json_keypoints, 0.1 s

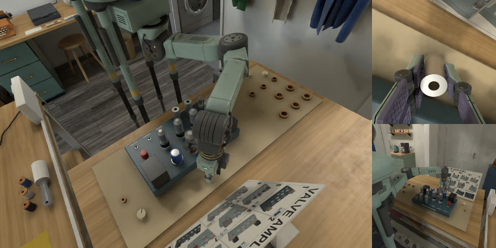R 745 -256 55, 0 0 -100, 30 -95 0, 26. Base. Camera 925 -458 655, -50 38 -77, 71 70 -12
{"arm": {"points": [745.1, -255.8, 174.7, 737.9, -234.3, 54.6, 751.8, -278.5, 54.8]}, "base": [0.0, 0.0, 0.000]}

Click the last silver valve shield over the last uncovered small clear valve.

{"arm": {"points": [742.1, -253.2, 202.7, 736.3, -236.3, 82.6, 747.3, -271.3, 82.8]}}
